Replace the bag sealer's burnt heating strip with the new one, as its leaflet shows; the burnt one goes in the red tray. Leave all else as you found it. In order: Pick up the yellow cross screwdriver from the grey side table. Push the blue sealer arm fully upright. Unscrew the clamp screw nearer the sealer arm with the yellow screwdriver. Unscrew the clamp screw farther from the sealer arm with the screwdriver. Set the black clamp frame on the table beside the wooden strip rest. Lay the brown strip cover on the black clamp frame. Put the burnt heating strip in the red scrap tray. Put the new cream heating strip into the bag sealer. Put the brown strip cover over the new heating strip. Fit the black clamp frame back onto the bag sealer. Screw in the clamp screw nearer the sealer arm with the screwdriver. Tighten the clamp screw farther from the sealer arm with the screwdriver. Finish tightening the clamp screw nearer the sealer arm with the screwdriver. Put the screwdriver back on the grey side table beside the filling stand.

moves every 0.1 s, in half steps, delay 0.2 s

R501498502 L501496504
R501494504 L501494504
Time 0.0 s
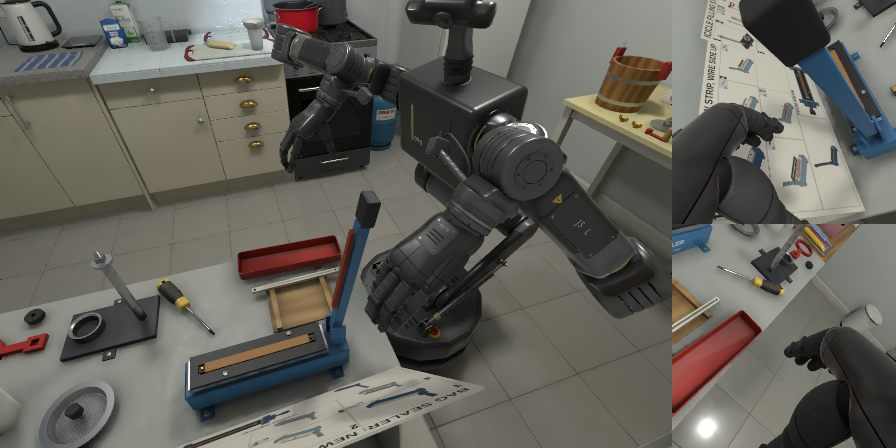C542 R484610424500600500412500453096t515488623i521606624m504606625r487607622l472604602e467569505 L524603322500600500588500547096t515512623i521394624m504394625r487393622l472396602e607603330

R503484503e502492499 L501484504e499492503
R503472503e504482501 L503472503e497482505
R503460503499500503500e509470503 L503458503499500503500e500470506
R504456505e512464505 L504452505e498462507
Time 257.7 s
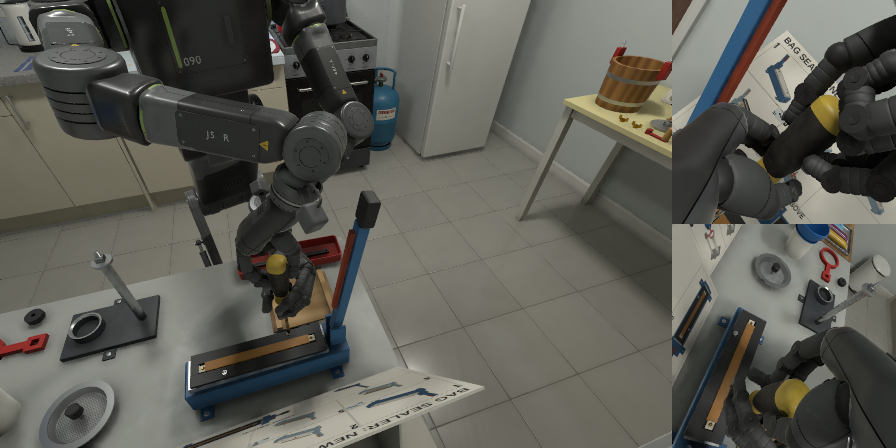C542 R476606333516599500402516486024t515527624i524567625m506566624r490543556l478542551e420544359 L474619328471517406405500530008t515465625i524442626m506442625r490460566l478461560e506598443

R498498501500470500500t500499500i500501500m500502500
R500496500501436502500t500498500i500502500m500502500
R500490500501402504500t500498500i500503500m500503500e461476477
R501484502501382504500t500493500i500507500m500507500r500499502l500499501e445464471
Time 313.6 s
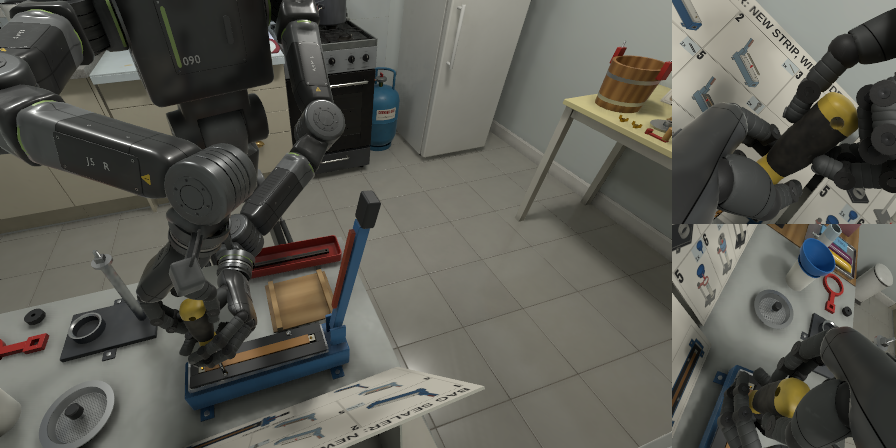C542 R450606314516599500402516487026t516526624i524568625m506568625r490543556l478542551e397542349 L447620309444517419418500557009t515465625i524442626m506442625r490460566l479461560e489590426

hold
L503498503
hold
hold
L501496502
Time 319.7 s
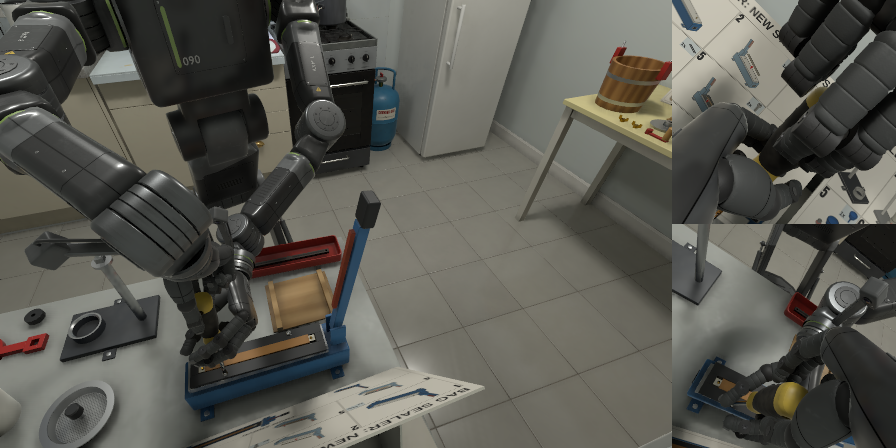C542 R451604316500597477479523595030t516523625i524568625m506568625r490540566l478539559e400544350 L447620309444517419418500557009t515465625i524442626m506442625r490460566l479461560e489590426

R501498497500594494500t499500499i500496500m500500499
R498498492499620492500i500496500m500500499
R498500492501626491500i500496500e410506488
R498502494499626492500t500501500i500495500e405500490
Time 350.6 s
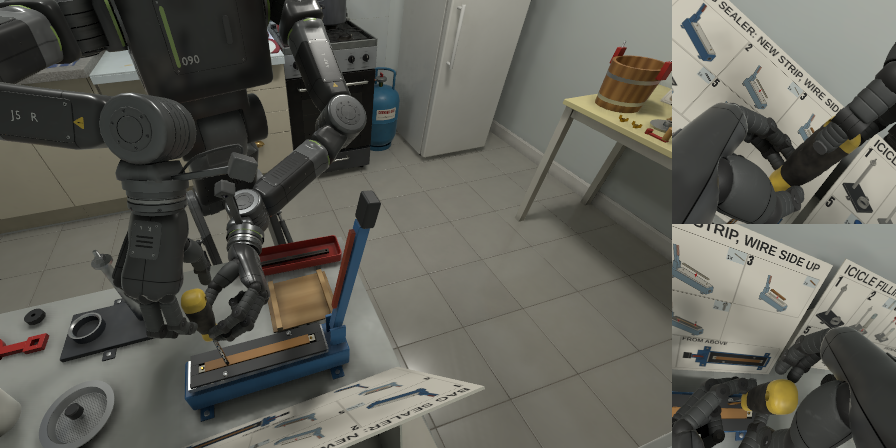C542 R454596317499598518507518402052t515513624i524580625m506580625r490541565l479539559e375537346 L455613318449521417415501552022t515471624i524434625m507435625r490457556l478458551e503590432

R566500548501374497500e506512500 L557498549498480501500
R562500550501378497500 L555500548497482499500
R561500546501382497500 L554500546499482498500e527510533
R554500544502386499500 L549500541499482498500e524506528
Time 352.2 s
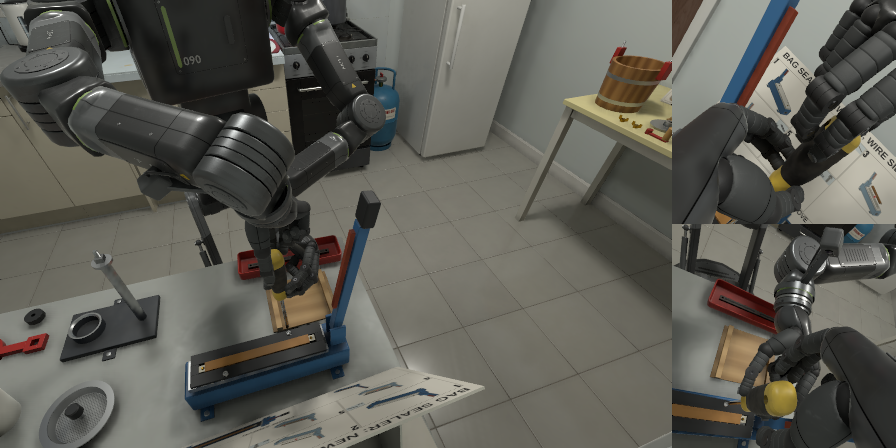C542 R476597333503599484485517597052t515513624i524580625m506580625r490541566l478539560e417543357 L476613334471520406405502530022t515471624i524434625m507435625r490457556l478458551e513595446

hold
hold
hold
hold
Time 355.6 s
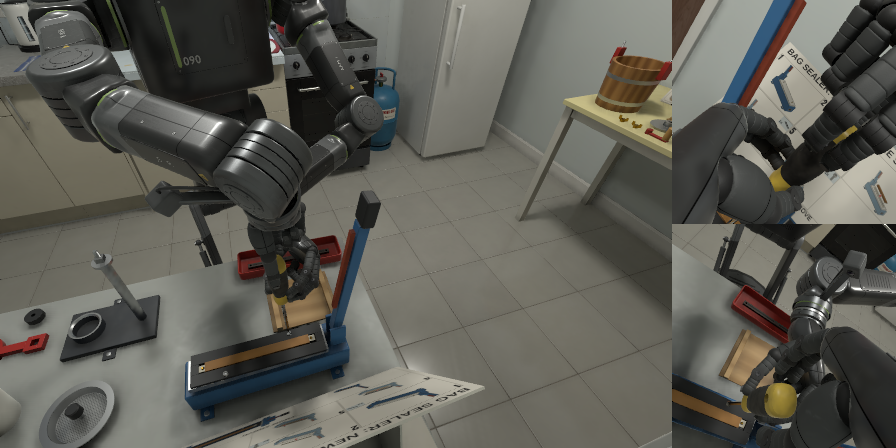C542 R475599332503599483480517597052t515513624i524580625m506580625r490541566l478539560e419544359 L476616334471520406404501529022t515471624i524434625m507435625r490457556l478458551e512596446

L496504501
R497502503 L498504501
R497502503 L499502503
L499500503
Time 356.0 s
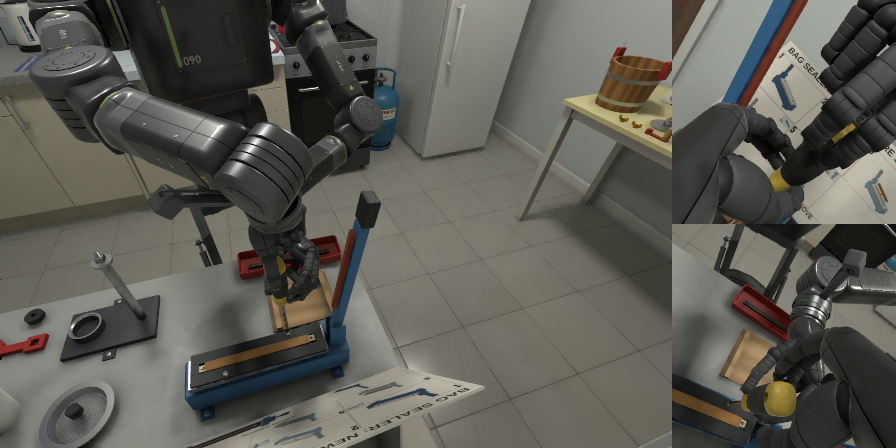C542 R475600332503599483480517597052t515513624i524580625m506580625r490541566l478539560e420544359 L476617334471520406404501529022t515471624i524434625m507435625r490457556l478458551e511596446

R499500503
hold
hold
hold
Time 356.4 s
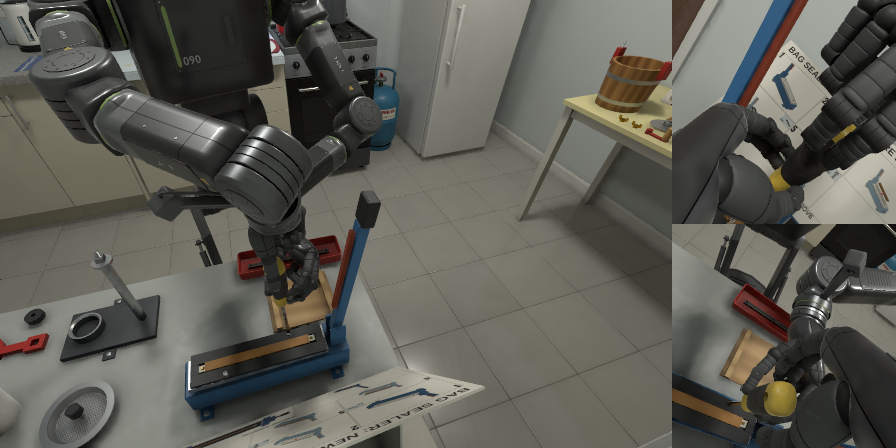C542 R475600332503599483480517597052t515513624i524580625m506580625r490541566l478539560e420545359 L476617334471520406404501529022t515471624i524434625m507435625r490457556l478458551e511596446

R497506503499500498500t500505500i500495500m500495500
R497516503
R494524502499500498500t499505500i500495500m500495500
R496522501t499504500i500495500m500495500
R496512501t500504500m500495500
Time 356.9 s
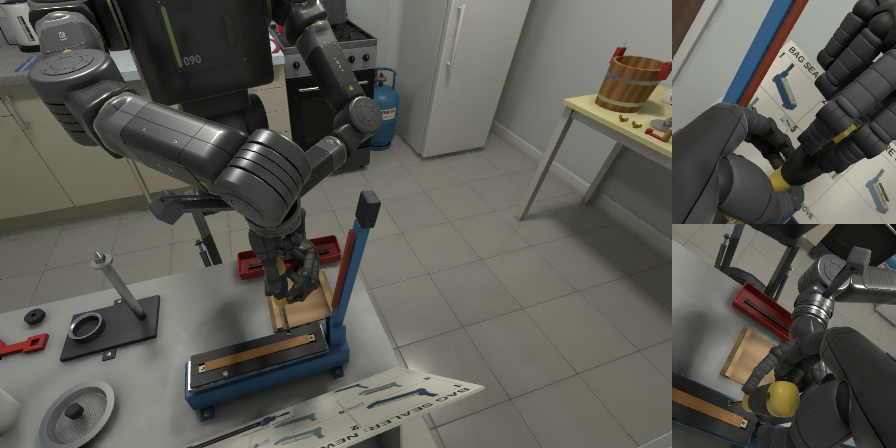C542 R475603332504598483480517596043t515517624i524576625m506575625r490541566l478539560e419546358 L476617334471520406404501529022t515471624i524434625m507435625r490457556l478458551e511596446

R499502503500502500500t500504500i500496500m500495500
Rt500504500i500496500m500495500
R499498503500500500500t500504500i500496500m500499500
Rt500505500i500496500
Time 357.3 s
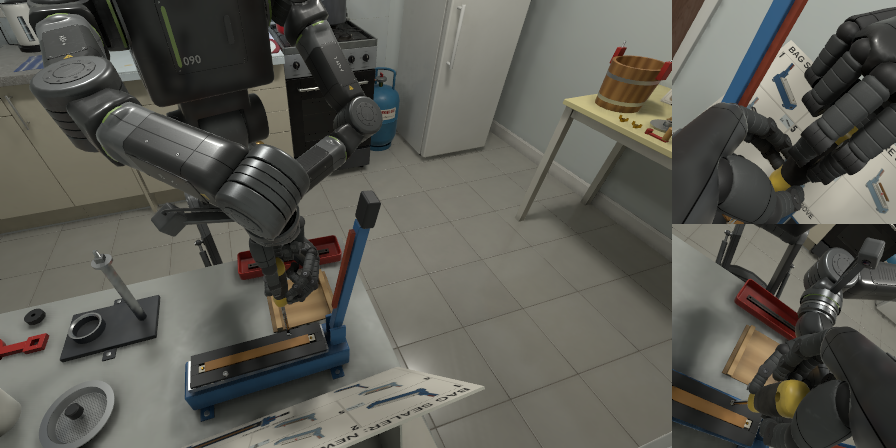C542 R475605332504598483481517597034t515521624i524571625m506571626r490541566l478539560e419547358 L476617334471520406404501529022t515471624i524434625m507435625r490457556l478458551e511596446

R499498503500498500500t500505500i500496500
Rt500501500i499500500m500499500
Rt500506499i499498500m500495499r500500499l501500499
Rt501511497i499495499m500493498r500500497l501500497
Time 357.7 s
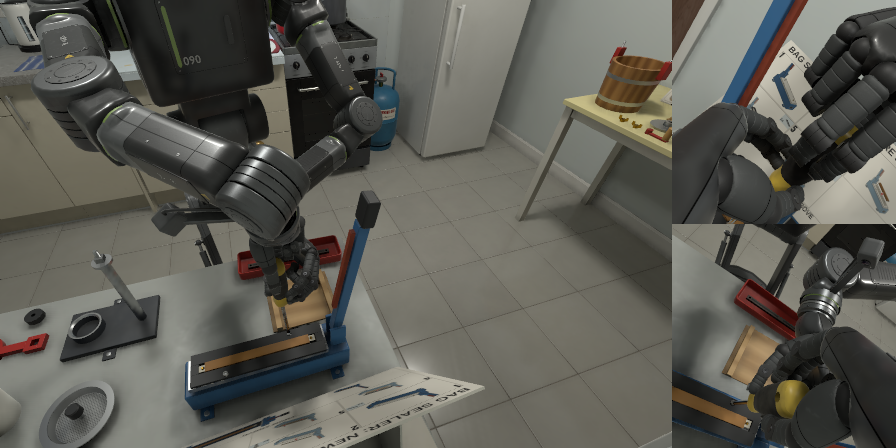C542 R475605332504599483480517596030t515524625i524568625m506571626r490541566l478539560e419547359 L476617334471520406404501529022t515471624i524434625m507435625r490457556l478458551e511596446

Rt501514496i499493498m500492497
Rr500500497l501500497
Rt501514496i499492498m500491497r500500497l500500498 Lt500492498i500504499m499504499
Rl500500498 Lt500501500i500501500m500501500
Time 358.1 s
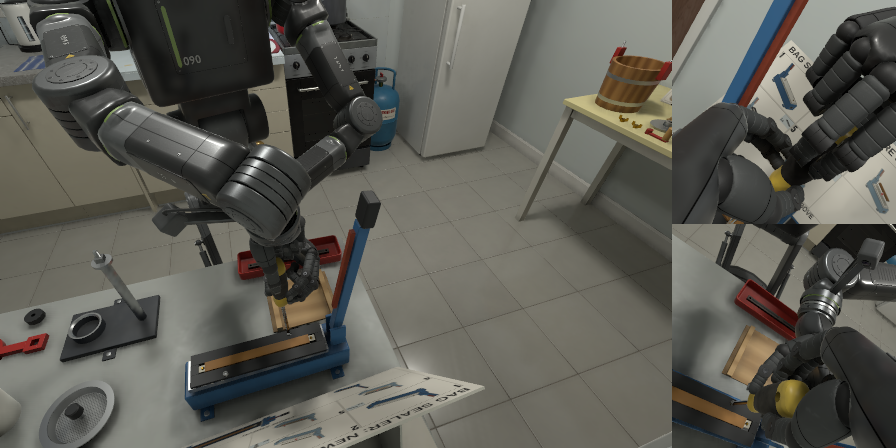C542 R475605332504599483480517596027t515526624i523567625m506569625r490541563l479539557e419547359 L476617334471520406404501529022t515471624i524434625m507435625r490457556l478458551e511596446

Rr500500497l500500498 L498500501i500499500m500499500
R499498504t500515497m500492498l500501498 L497502497
R499498504498500501500r500500497l500501498 L495504491498500501500
R500498506496500501500e495490497 L495506485
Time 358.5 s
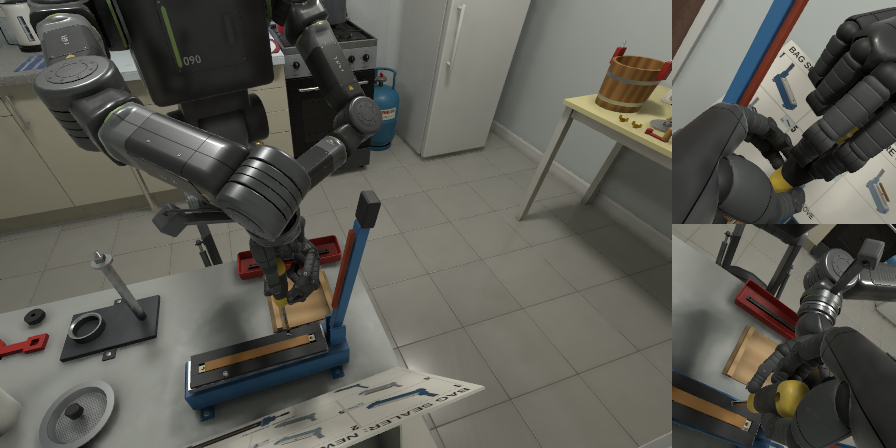C542 R475605332504599483480517596027t516525624i523567625m506569625r490541560l479540554e419547359 L476617333471520406404501529025t515472624i524432625m507433625r490457556l478458551e511596446

R500498506r500501498l500501498e499492498 L494508481497500503500
R500500506496500501500 L493510479t500501500i500502500
R502500506 L492508482i500501500r500501502l500501501
Rt501515496r499501499l500501499 L496506487498500501500m500499500r500502506l501502505
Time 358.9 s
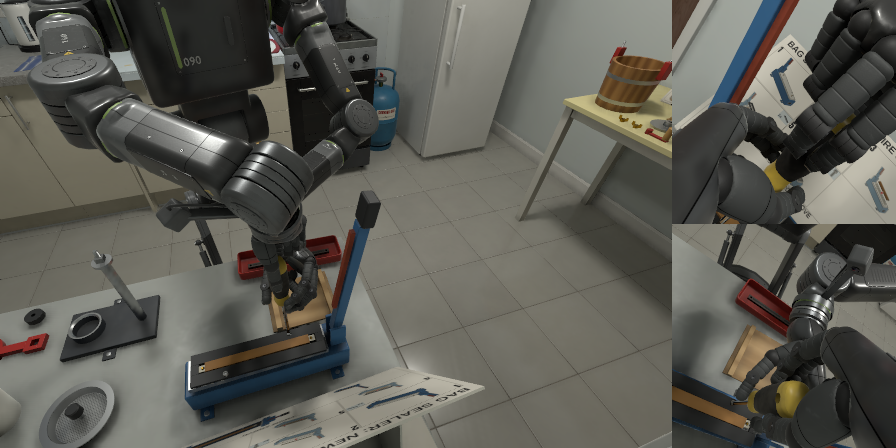C542 R475605333503598482480519596027t515525625i523567625m506569626r490541557l478541552e418546358 L475619329471518406404500529024t515472624i524433625m507433625r490457556l478458551e508597443

R499500504498500501500 L496502493r500502504l500501504
Lr500501506l500501503
Lt500501500r500501505l501502503
Lr500501505l501501503
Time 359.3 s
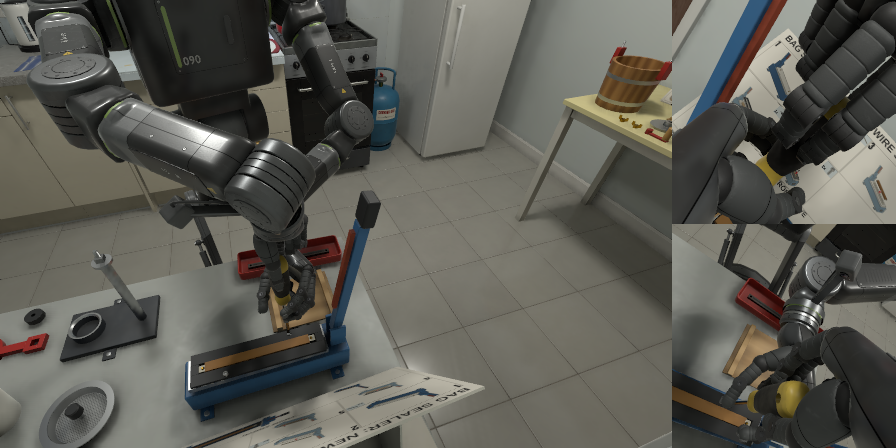C542 R476605334503598480480520596027t515525624i523567625m506569625r490542557l478542551e418546358 L474621327471517406404500530025t515473624i524433625m507433625r490459562l478460555e505597442

Lr500500502
R499500503500504500500t502518495i499492498m499490497r500501499 Lt500498500i500502500m500502500r500500501l500499502
R501504502500532500500t503527491i499488497m499486495r500501500 Lt500496500i500504500m500505500
R501508502499564498500t503528490i499487496m499485494
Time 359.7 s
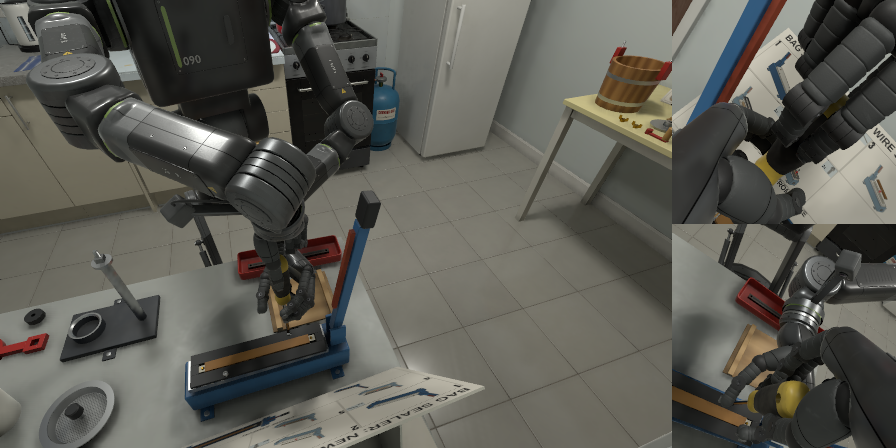C542 R476605334503598480480520596027t515526624i523567625m506569625r490542556l478542551e418546358 L474621327471517406404500529025t515473624i524434625m507433625r490460565l478461558e505597442

R498508501499584498500t503529490i499486496 Lt500497500i500504500m500505500
R497508499499588498500i498487496r500500499e428512470 Lt500497500i500504500m500505500
R497508499499588498500 L500498500t500497500i500504500e503496495
R499506498499588498500 Lt500497500
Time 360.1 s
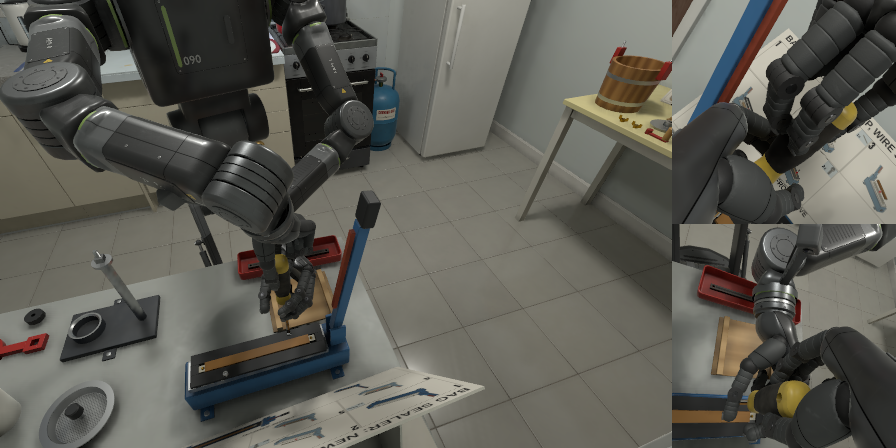C542 R476606334493598481536520591026t514526624i524565625m506568625r490543556l478542551e408549353 L474621327471517406404500529014t515469624i524439625m507440625r490460566l478461559e505597442

R500506500499588498500 Lt500497500
R500506500499586496500 Lt500495499i499503499m500503499
R498506501499586498500 Lt499500500i499500500m499500500
R496506499499588498500 Lt500497499i499502499m500502499
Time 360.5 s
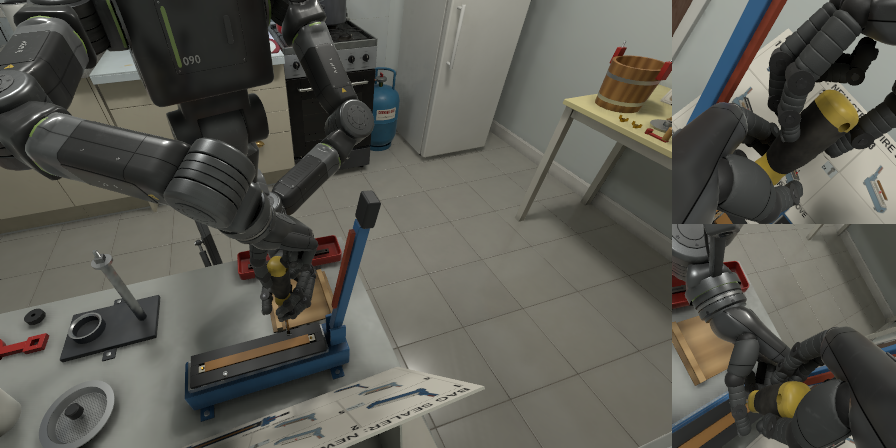C542 R476606333486598487577520561026t514526624i524565625m505568625r490543556l478542551e395549349 L474621327471517406404500529008t515465624i524442625m507442625r490460566l478461559e506596441

R497506499499588498500 Lt501491497i499504499m500504498r500500497l501500498
R497506499497588499500e465482494 Lt500500501i500499500m501500500r501500500l501500500
R498506501497588499500 Lt500497499i500501500m500501500r500500499l501500499
R496506501499588498500 Lt501493497i500502499m499503499r500500497l500500498
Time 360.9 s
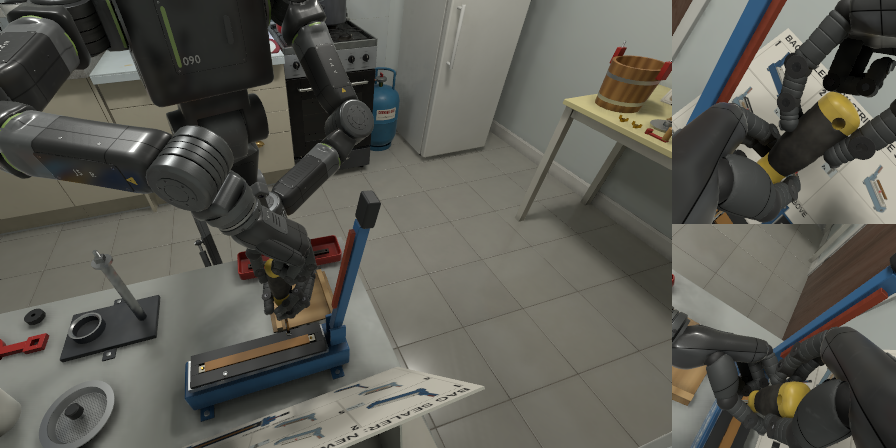C542 R476606333482598496598518507026t513526624i524565625m506568625r490543556l478542551e386547347 L474621327471517406404500530000t516460623i523445624m507445624r490460564l479461558e506596441

R496506501499588498500t507529489m500485495 Lt500503501i501498501m500498501r500500501l500500501
R496506499499584498500 Lt499506502r500500502
R496506499500566500500e511492501 Lm500497501
R498506501500546500500 Lm500498501
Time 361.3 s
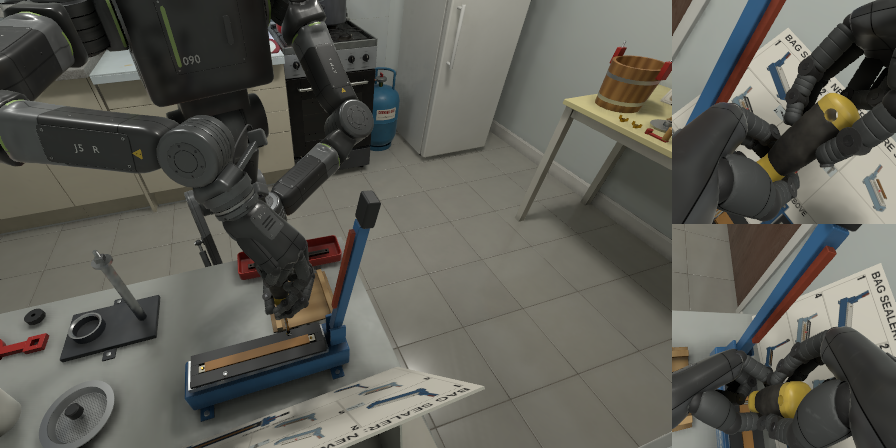C542 R476606333486599507583516447026t513526624i524565625m506569625r490543556l478542551e384544346 L474621327471517406404500529007t515464624i524442625m507443625r490460566l479461559e506596441

R499506503499534503500 Lt500500501
R497506503499530503500 Lt500499500
R497506503501530502500
R496506501500530500500
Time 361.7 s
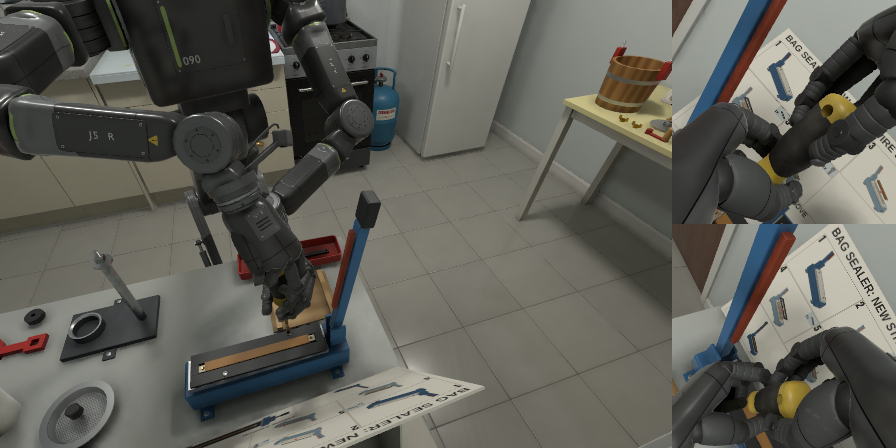C542 R476606333487599510570516431026t513526624i524565625m506569625r490543556l478542551e386543347 L474621327471517406404500529009t515466625i524442625m506442625r490460566l479461559e506596441

R496506501500530500500
R497506503500530500500t507529490
R497506503501530502500
R497506503501530502500
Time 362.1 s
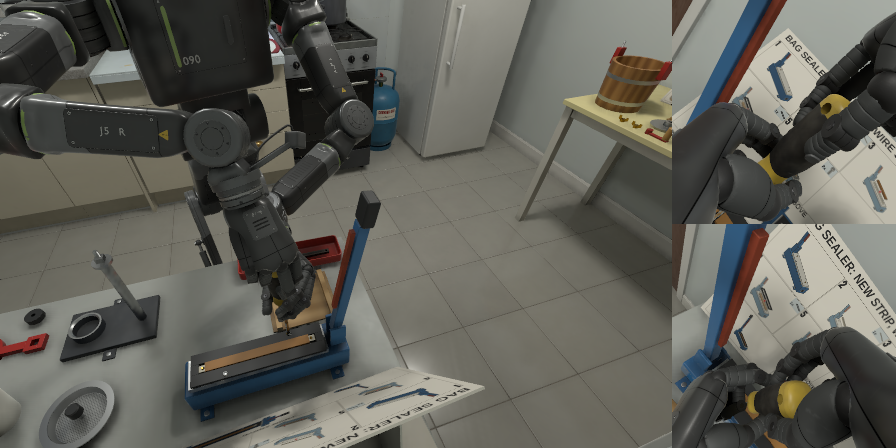C542 R476606333491599512553515417026t514526624i524565625m506569625r490543556l478542551e388544347 L474620327471517406404500529009t515465624i524442625m506442626r490460566l479461559e506596441

R497506503501530502500e518498503
R497506503500534500500
R497506503500552500500
R495506504500572500500
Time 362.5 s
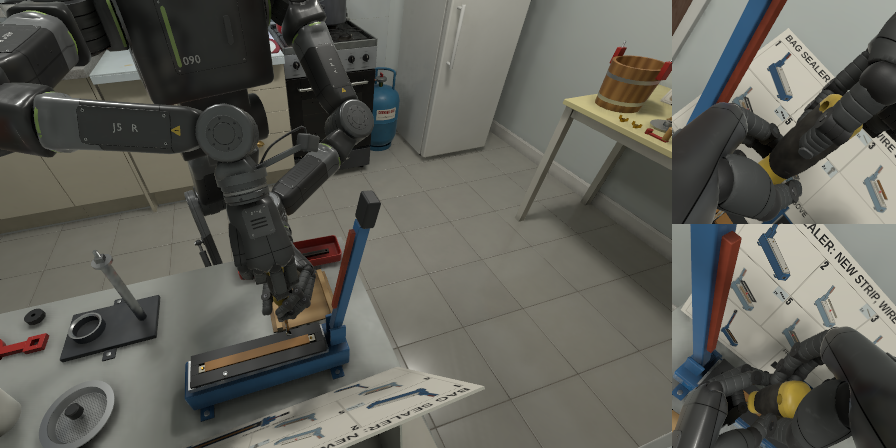C542 R476606333494599514537515408026t514526624i524565625m506569625r490543556l478542551e391543347 L474621327471517406404500529009t515465624i524442625m506442626r490460566l479461559e506596441

R495506504500586500500e552508513
R495506504500590500500t508529490i498487496
R497504503500588500500
R497504503500584500500
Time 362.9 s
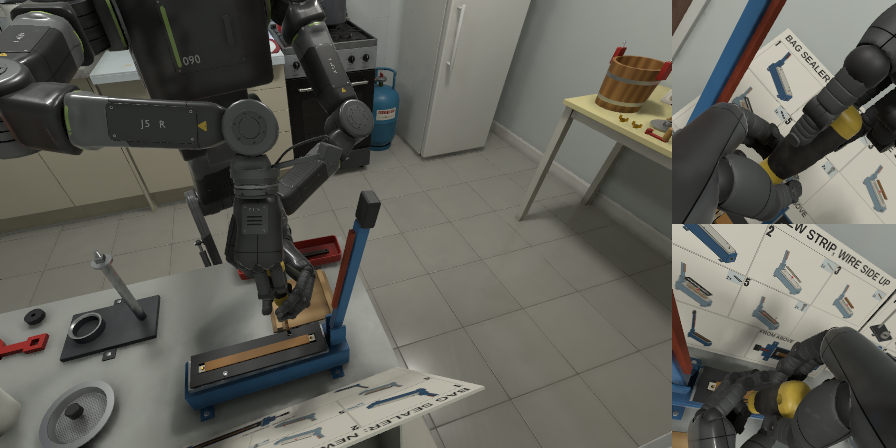C542 R476606333503599515486515402026t514526624i524565625m506569625r490543556l478542551e399545349 L474620327471517406404500529009t515465624i524442625m506442626r490460566l479461559e506596441

R497506505500566500500
R495504506500546500500
R495504506500534500500e519506509
R497504503500532500500
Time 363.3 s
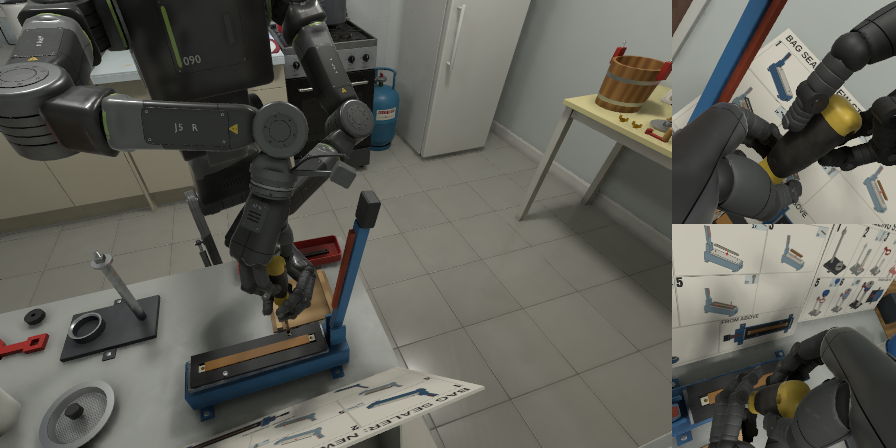C542 R476606333510599511442515420026t514526624i524565625m506569625r490543556l478542551e407547352 L474620327471517406404500529009t515465624i524442625m506442626r490460566l479461559e506596441

R499504503500530500500
R499498503500490500500
hold
hold
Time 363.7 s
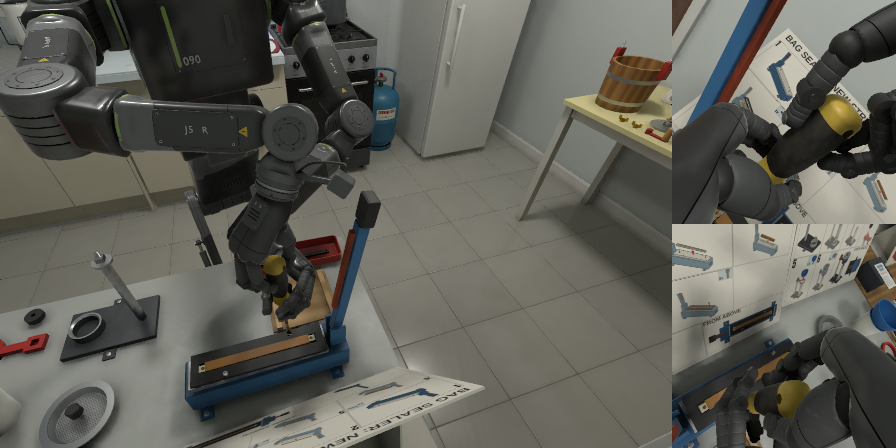C542 R476606333511599510439515422026t516526624i524566625m506568625r490543556l478542551e409548353 L474621327471517406404500529009t515465624i524442625m506442626r490460566l479461559e506596441

hold
hold
R501500504502518499500
R501502504503536501500
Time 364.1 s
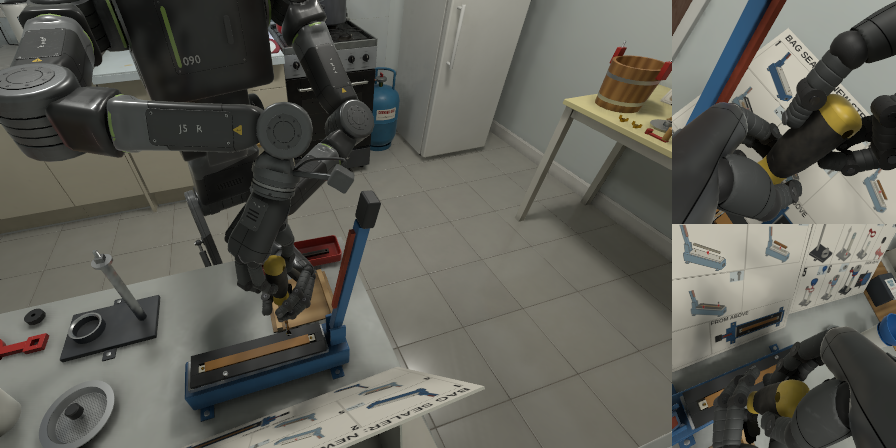C542 R476606333511599511440515421026t517526624i524566625m506568625r490543556l478542551e407547353 L474620327471517406404500529009t515465624i524442625m506442626r490460566l479461559e506596441

R502502506501544502500
R499502504500544500500e530498514
R499502504499534498500
R499502503499524498500e514490506
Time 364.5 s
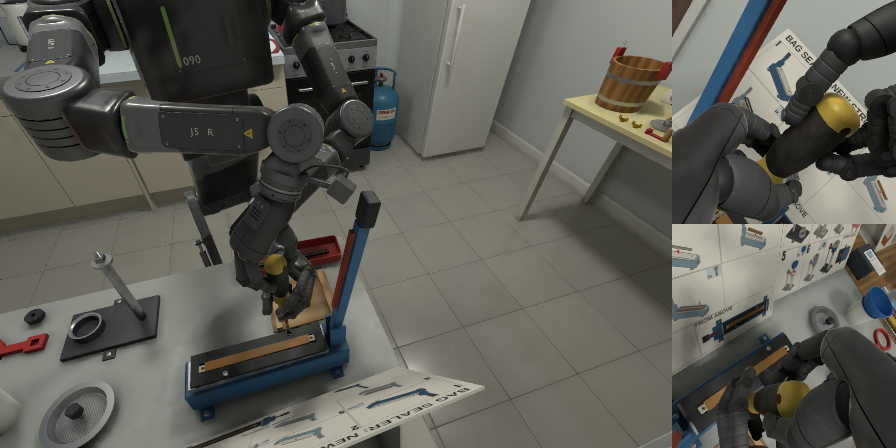C542 R476606334512599508422515439026t514526624i524565625m506568625r490543556l478542551e412548355 L474621327471517406404500529009t515465624i524442625m506442626r490460566l479461559e506596441

R499502503502518499500
R498498501500496500500e498504501
Rt509530490
hold
